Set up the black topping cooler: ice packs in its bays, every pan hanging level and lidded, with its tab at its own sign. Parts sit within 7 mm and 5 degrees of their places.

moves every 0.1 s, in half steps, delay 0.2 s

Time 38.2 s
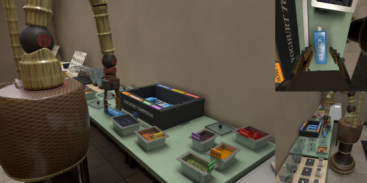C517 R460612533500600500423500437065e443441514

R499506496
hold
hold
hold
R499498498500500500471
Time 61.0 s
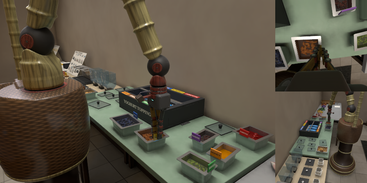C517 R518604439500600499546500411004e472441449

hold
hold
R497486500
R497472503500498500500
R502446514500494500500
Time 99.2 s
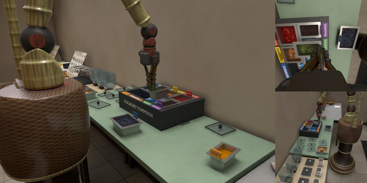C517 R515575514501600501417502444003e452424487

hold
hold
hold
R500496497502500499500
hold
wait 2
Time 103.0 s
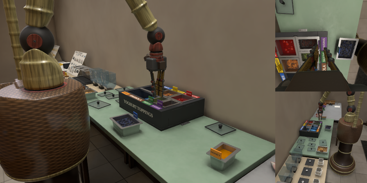C517 R523579496501600501418502443020e459427481

R546496387499496498500
R547496389499496498500
R547498389497496500500
R548496390
R550496392497496500500
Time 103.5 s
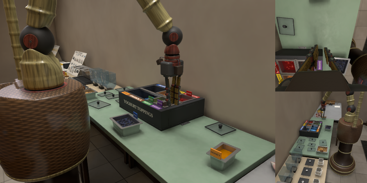C517 R536579468501600502420502440023e466430466

R548496390
R547496389499496498500
R548498390
R547504392497498500500
R545514393497496500500
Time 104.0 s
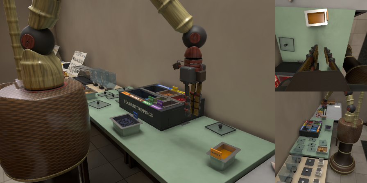C517 R551579435500600502422501437023e474437451

R542530401
R536546416497498497500
R526552438497498497500
R516548460
R506534482
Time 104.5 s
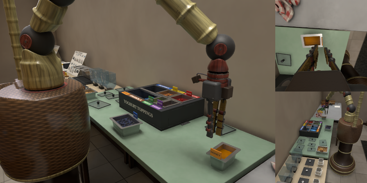C517 R563588409500600501424501436023e484451436

R500520497
R498508501
hold
hold
hold
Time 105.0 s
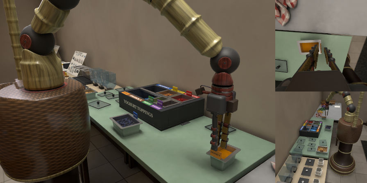C517 R565595405501600501424501435023e487459432

hold
R495496504
hold
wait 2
R497506503
R495516504
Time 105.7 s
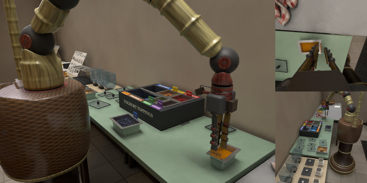C517 R565595405501600500424501435023e487459433

R494526502
R497528500
R497526500
R497518500
R497506500
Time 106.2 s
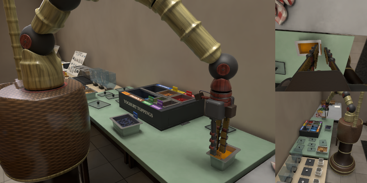C517 R564601406501600500424501435023e489462432

hold
hold
R497496503500500500477
hold
hold
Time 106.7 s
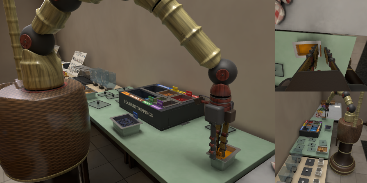C517 R564604406501600500424501435023e490464432

hold
hold
hold
hold
hold
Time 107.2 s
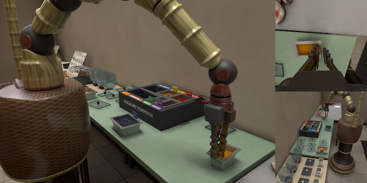C517 R564604406501600500424501435009e490464432

hold
hold
hold
hold
R497486500
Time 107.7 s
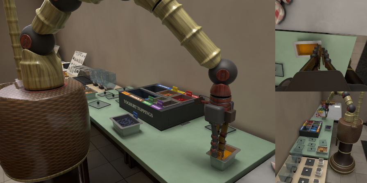C517 R564604406501600500424501435003e490464432

R496472501
R493448511
R487430525
R475414545
R464408562
